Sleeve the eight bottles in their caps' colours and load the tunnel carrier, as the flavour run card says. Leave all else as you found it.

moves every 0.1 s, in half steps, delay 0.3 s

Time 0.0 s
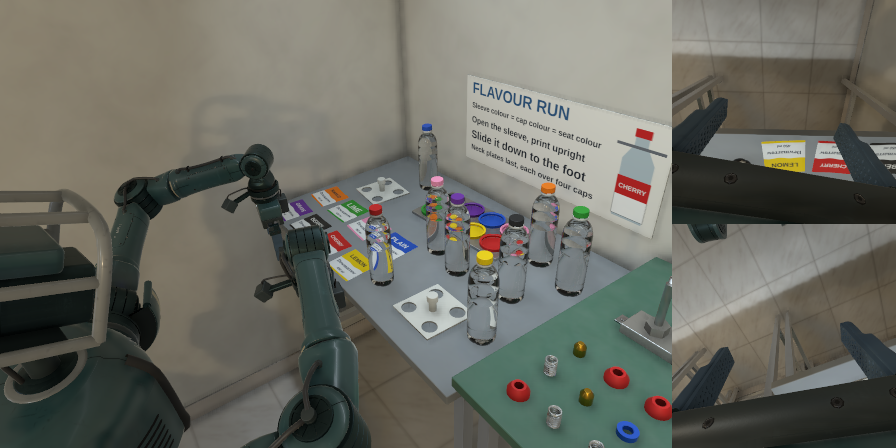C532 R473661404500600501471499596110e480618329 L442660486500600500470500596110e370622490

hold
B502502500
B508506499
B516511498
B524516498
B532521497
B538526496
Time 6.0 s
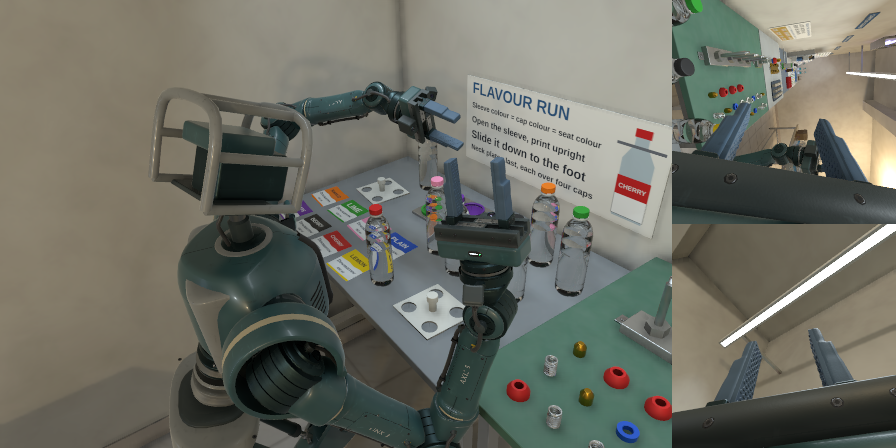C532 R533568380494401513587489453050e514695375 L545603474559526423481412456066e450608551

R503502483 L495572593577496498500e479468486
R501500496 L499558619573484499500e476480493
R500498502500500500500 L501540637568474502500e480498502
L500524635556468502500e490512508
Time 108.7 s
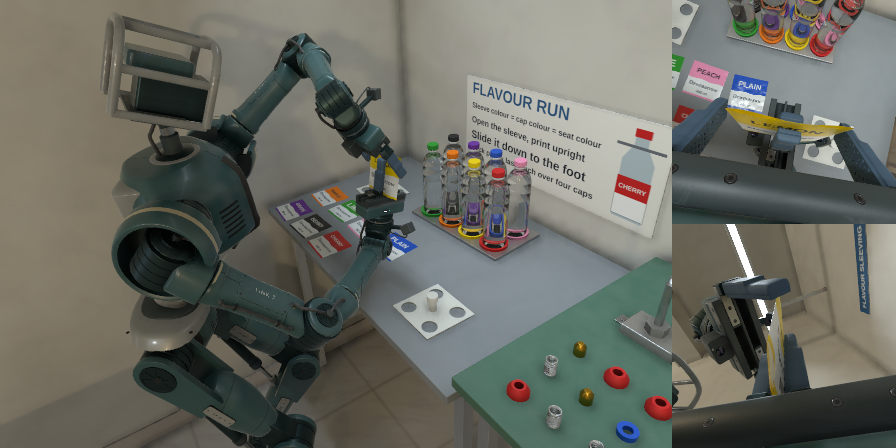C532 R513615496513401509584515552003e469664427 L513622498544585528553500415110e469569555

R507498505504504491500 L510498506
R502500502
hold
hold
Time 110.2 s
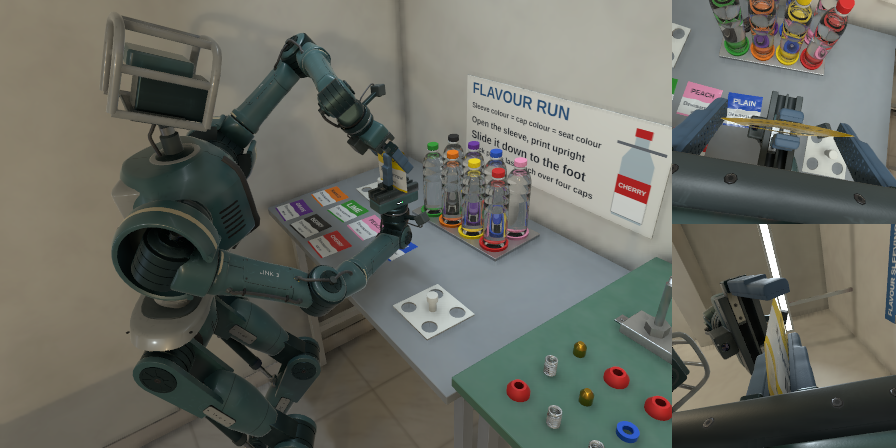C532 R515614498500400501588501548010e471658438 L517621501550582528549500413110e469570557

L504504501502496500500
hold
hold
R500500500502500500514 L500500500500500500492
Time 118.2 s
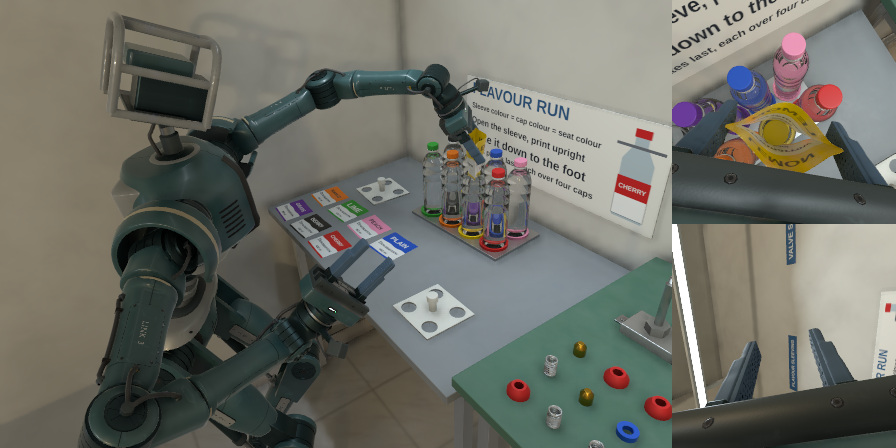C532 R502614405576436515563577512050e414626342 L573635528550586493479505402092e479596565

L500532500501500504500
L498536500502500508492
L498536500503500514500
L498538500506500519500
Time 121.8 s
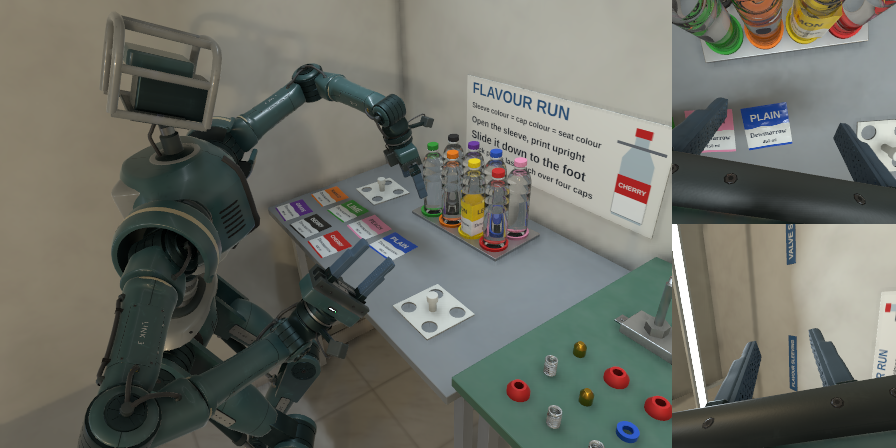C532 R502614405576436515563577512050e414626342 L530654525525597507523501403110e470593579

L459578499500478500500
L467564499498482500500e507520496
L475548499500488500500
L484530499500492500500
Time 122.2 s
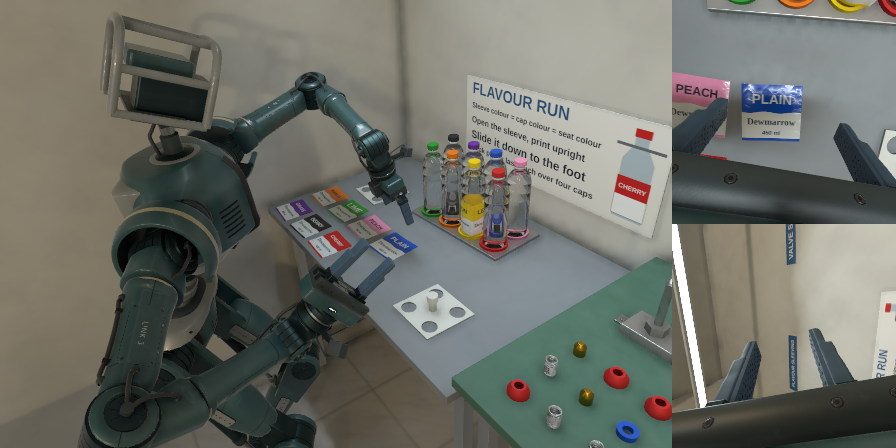C532 R502614405576436515563577512050e414626342 L518675524523596512542501409110e470601581

L491514498
hold
hold
hold
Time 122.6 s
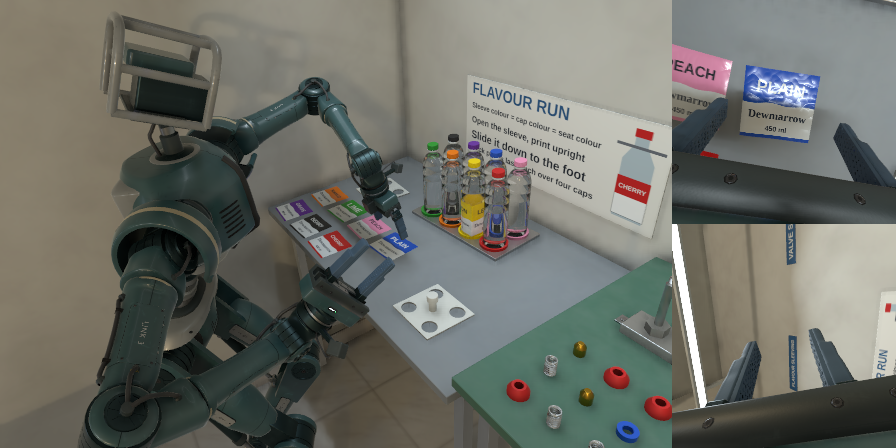C532 R502614405576436515563577512050e414626342 L513682524522597513548500413110e471603581

hold
R498514511498498502500 L502508502497498503500
R497532523497494507480 L503518503493496508500
R493554542494490511500 L501530504489494517500
R490572557491486516500 L501540504486494521500
R488582568490482519500 L503544503484494522500
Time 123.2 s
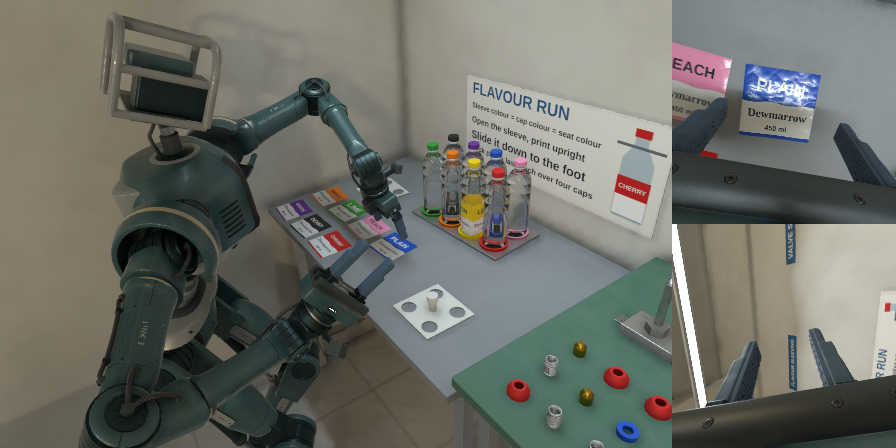C532 R501616407576437516561578512050e415628342 L514683524521597512549500413110e471605581

R486584577490482521500 L503540503486494519500
R485582581490482521500 L500532502490496512500
R483580583490480521500 L500526502
R482576586488480521500 L500522500500500502500
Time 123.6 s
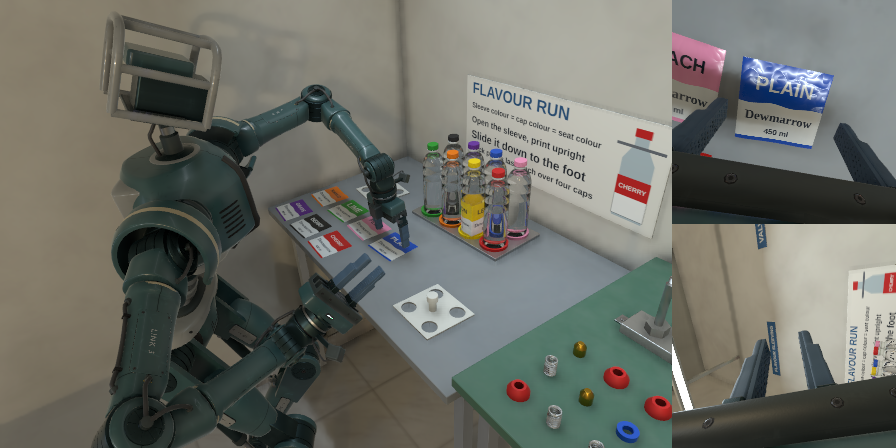C532 R499630418580447527552585513030e416634344 L514691525507600503553499415110e472609582

R482572588488482519500e518554527 L500518500
R481570592490482521500 L500514500
R481566592490482521500 L500510500
R481566592488482521500
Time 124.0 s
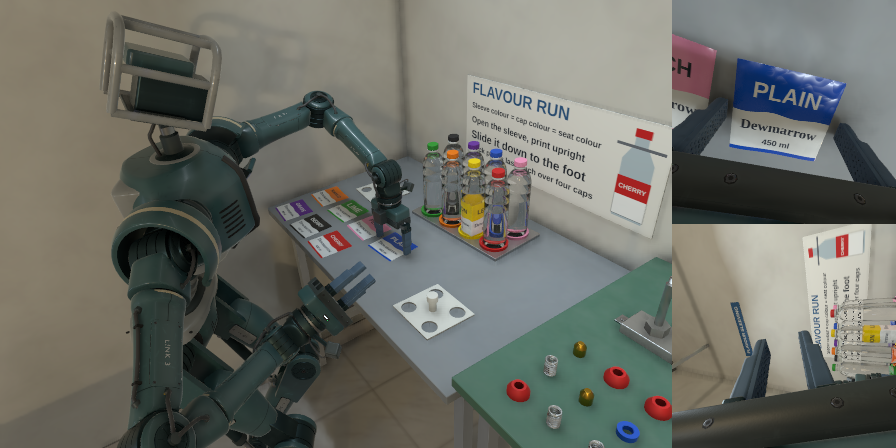C532 R495650439583464543534593512030e419650350 L514697525501600499554499416110e472614581

R479566594488480521500 L500508500498500500482
R479568592490480521500e522550546
R481568590490482521500e525544548
R484570579490484519500e522540546
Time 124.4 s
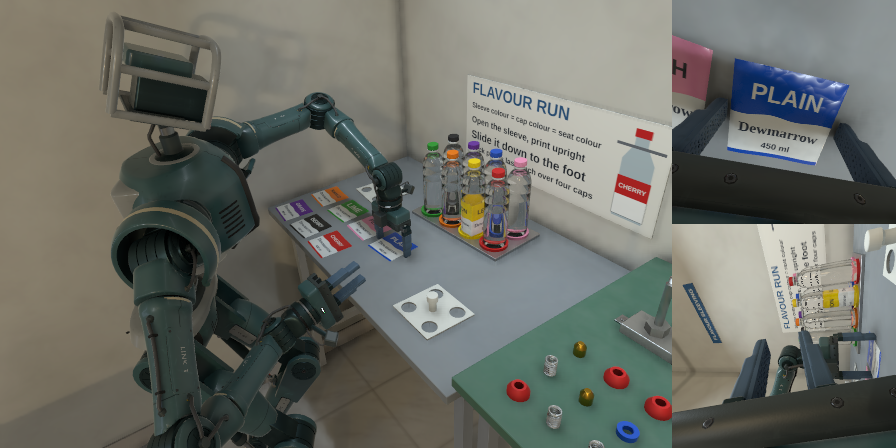C532 R492662457581478555520598508030e422660357 L514698525501600500554499416110e473614581

R487570564491486514500e517534541
R492566541494492510500e508524529 L496508493
R498558521497496507500 L492508483500498498500
R502542508 L483508467498496498500e511498485
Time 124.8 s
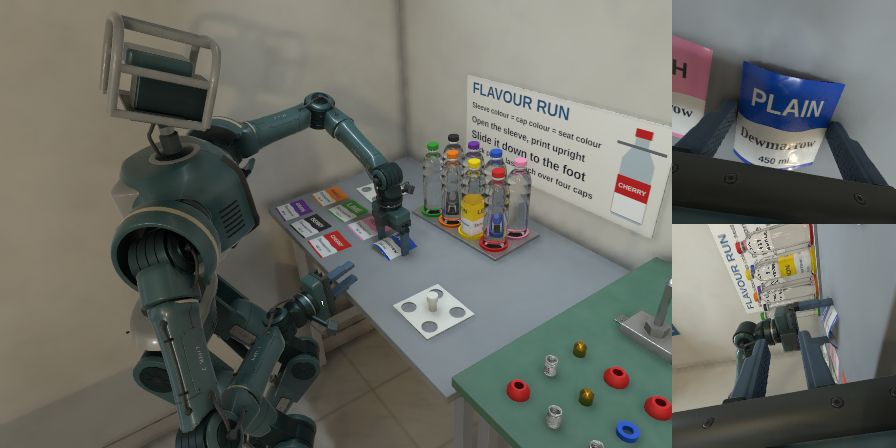C532 R487679478574496567504600502030e427673370 L514698525500600499554499416093e472614581

R502528502 L471508449498494500500
R500514500 L462508439498490500500
L459508431496486501497
L455508426497484503500
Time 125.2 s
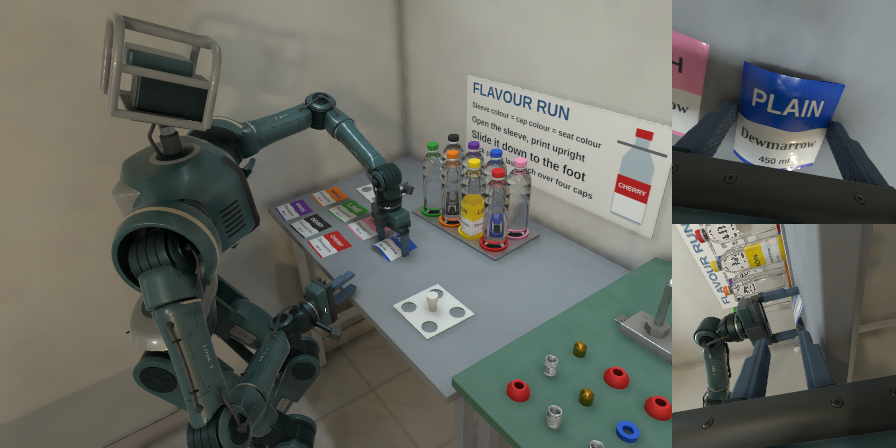C532 R487690482572500569500600500030e427675373 L513698521501600500556499417092e475613578

L456510428497484503500
L454510430496486501500
L450510429497488503500e520504459
L449510433497492503500e520506459
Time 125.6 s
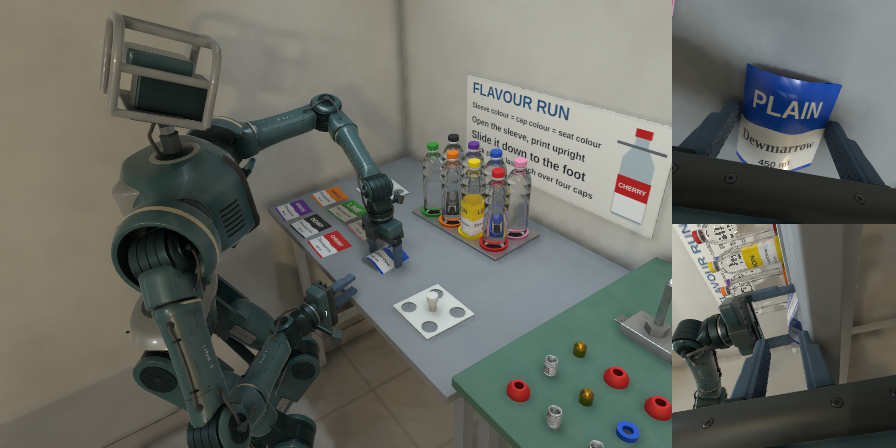C532 R487691482572500569501600500030e427675373 L506698508502600501564499423088e479614571

L445510436497496503500e516508462
L447510444496496501500e514508462
L448510450
L451510455
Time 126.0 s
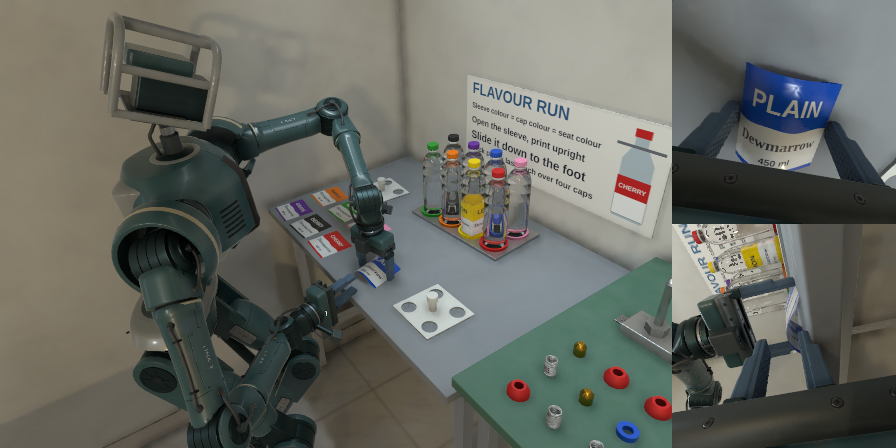C532 R487691482572500569500600500030e427675373 L498698496502600501569499427089e483614562

L452510457
L457510462
L462510467
L470508476
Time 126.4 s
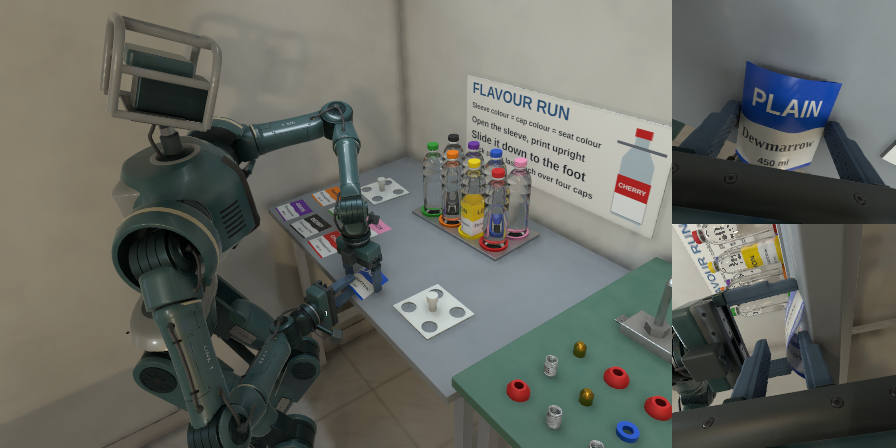C532 R487691482572500569500600500030e427676373 L490698487503600502569499428088e486614554

L478508482
hold
L490508492
hold
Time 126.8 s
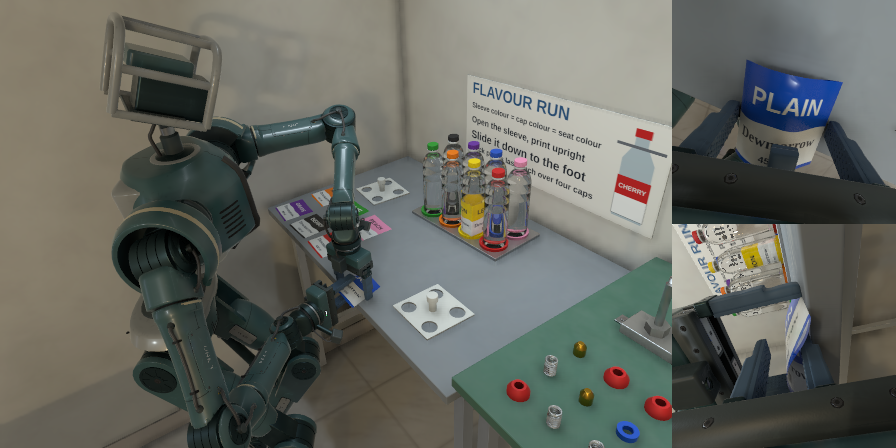C532 R487691482572500569500600500030e427676373 L485698482502600501569499428088e487615551

L493508495
R500502500500500500477
R500502498
R500502498 L493508495496498501522
hold
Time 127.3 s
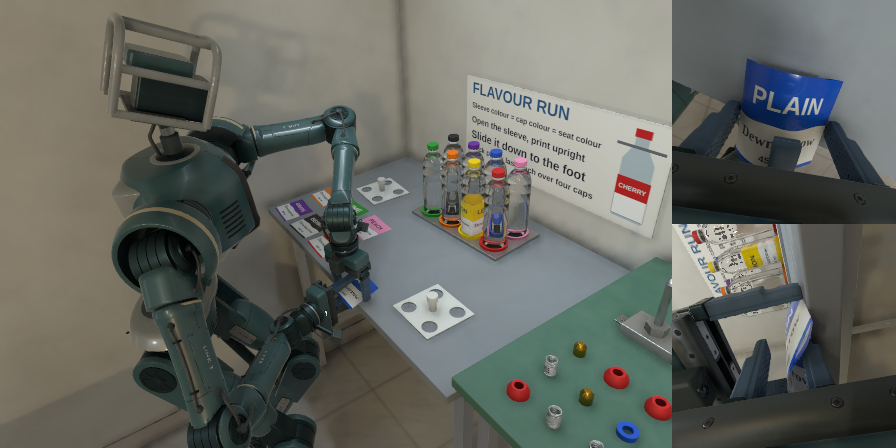C532 R486691482572500569500600500030e427676373 L484698481502600501569499428088e487615550

hold
hold
hold
hold
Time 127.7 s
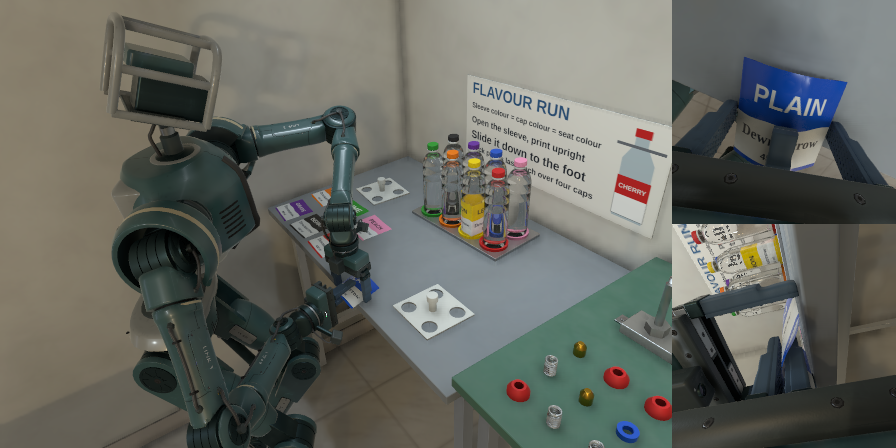C532 R486692482572500569500600500004e427676373 L484698480502600500569498428101e487615550

hold
R500486502503500497500 L495496507500500500500
R502466502509502492500 L498476511504502499500
R507450503512502487500 L510456508505502495500
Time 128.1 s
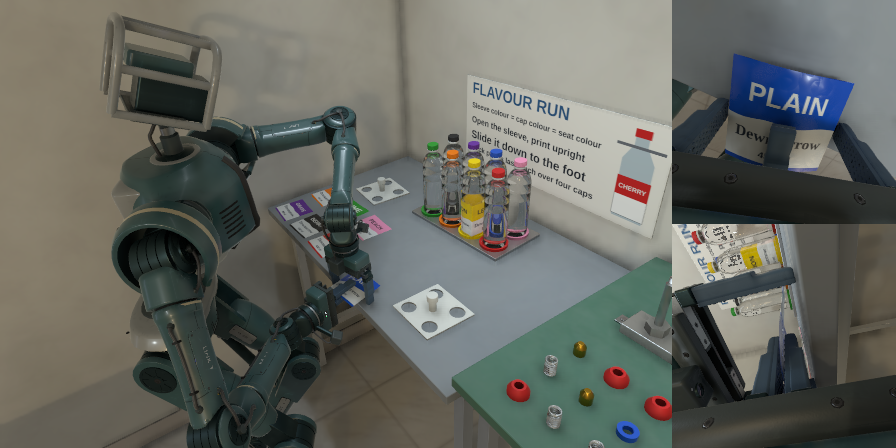C532 R486692482572500569500600500004e427676373 L484698480502600499569498428108e487615550

R509444504513504485500 L512450508507502494500
R509440504515504483500 L512448508507502494500
R511436506517504482500 L512444508507504492500
R513432505518504480500 L514440507507504492500e494454501
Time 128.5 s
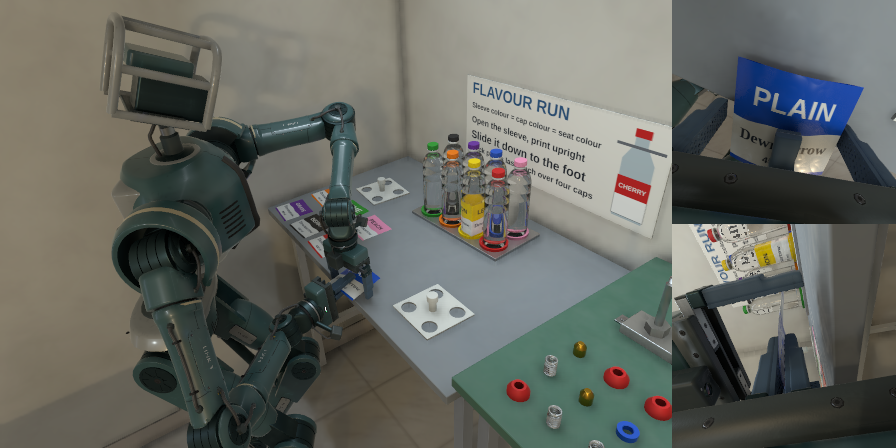C532 R487684483572490568507600507004e427676374 L485692482504600503568500427110e486610551

R514430507518504480500 L514434509507504492500e492452500
R514430507518504480500 L516430509507506492500e490454500
R514428507520506477500 L516428509509506492500
R516426507519506475500 L519428510508504490500
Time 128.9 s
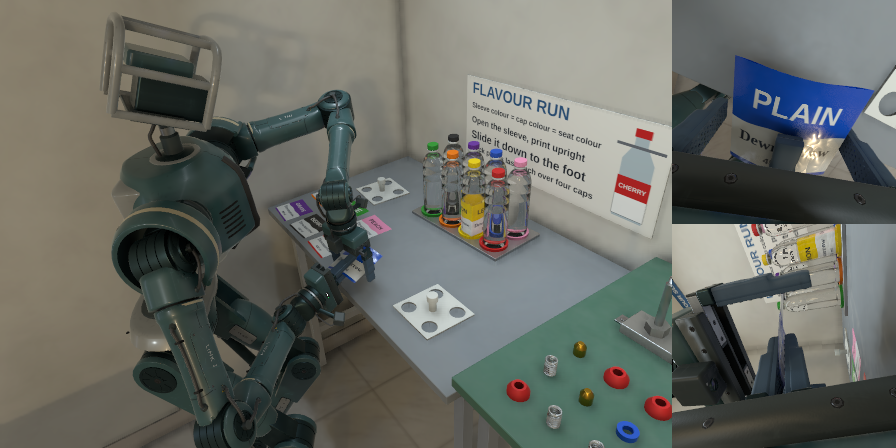C532 R489671484572474564520596517004e429677376 L487681484508599507567500425110e486603551

R516426509519506475500 L519430510508504490500
R516428509521506475500 L519430512508506490500
R516432509521504475500 L521432512508506490500
R518434508519504473500 L521436512508504490500
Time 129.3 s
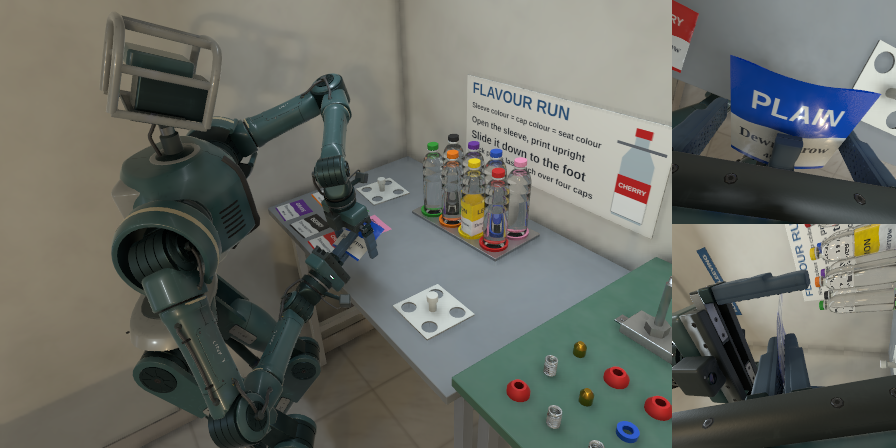C532 R493653485567450555539587531004e436679384 L491663486516598513563500423110e482591552

R518434508519506473500 L523438511508504490500
R518438508519506473500 L521442512508506490500
R518444508519506473500 L521446512506506490500
R518450508519506473500 L523450511506506490500
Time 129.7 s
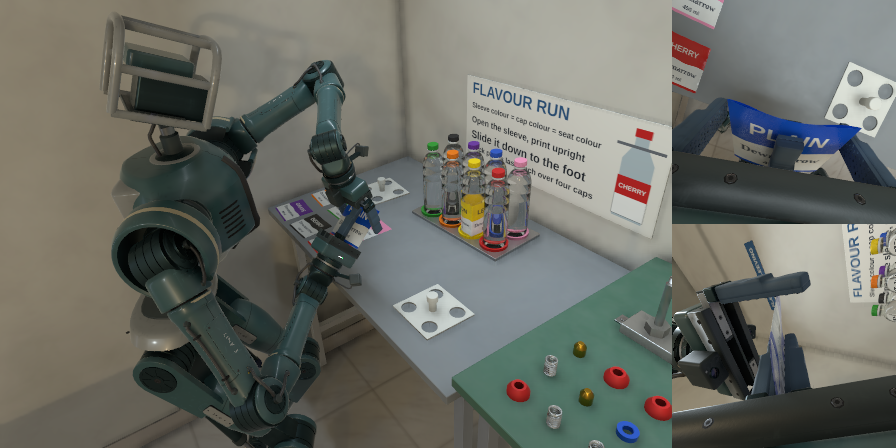C532 R497638487557430543556572542004e444679393 L496648489524595518560500420110e479583553

R517454511517506474500 L523454511508504490500
R517458511517506476500 L521458512508504488500
R516462509517504476500 L521460512506506489500
R516468509515504476500 L521466512506506490500e487480505
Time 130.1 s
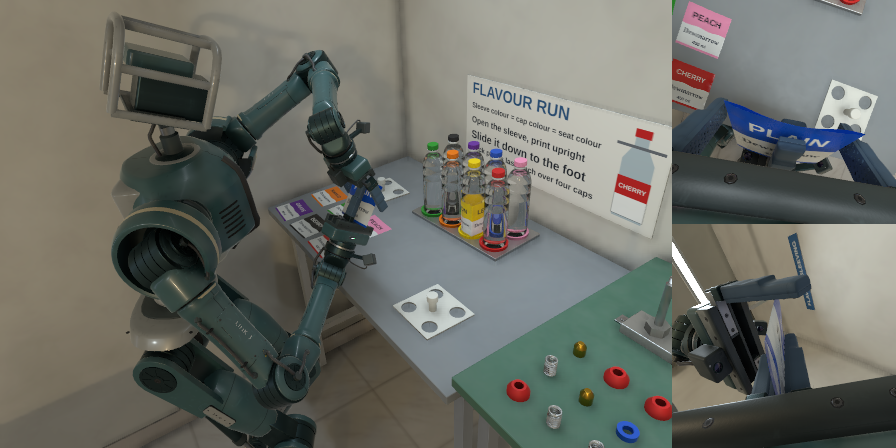C532 R500626489543415530570552548004e453677403 L500636492532592522556500417110e476578554

R516474509515506476500 L521472512506504490500
R514478507513504477500 L519478510506504490500
R514482507511504477500 L519480510506504490500
R514486507512504479500 L519484510505504493500
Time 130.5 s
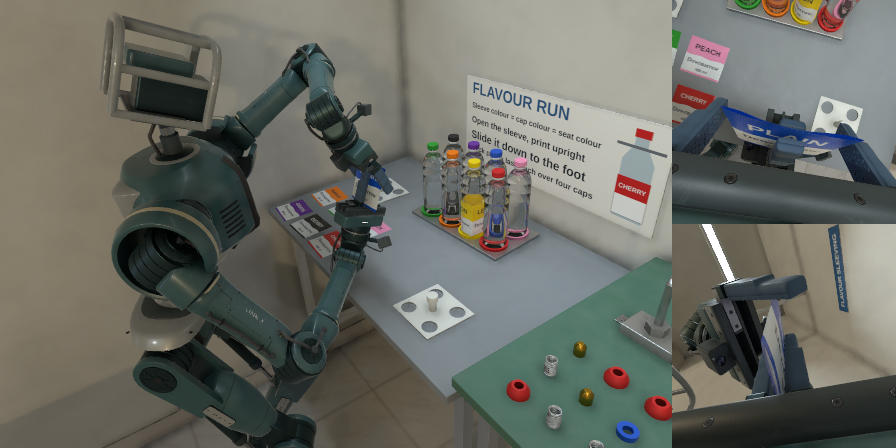C532 R504618492527405517580532551004e461673414 L505628494540588525553500415110e473574554

R512492508512504481507 L517488511505504493500
R510494508510504481500 L517492511505504493500
R510496508509502484500 L514494509505504493500
R507498505508502488500 L511498506
